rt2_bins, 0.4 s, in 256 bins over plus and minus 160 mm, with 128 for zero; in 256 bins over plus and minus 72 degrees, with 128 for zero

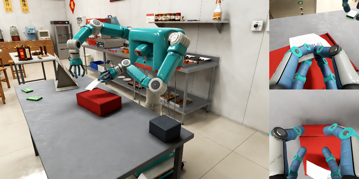R 567 -164 197, 0 0 -100, -84 54 0, 48, tips 0 -31 123, 30 0 123, 0 31 123, -30 0 123. L 465 -17 182, 91 -17 -37, 13 -75 65, 0, tips 0 8 122, 8 0 123, 0 -6 124, -7 0 123. Base. Camera 913 1084 547, -52 -78 -35, -83 56 -1

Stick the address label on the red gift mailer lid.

0 114 176 116 128 128 128 157 128 128 128 128 128 128 128 128 128 128 128 128 128 127 99 128 129 128 255 128 128 128 129 128 128 128 128 128 128 128 128 128 128 128
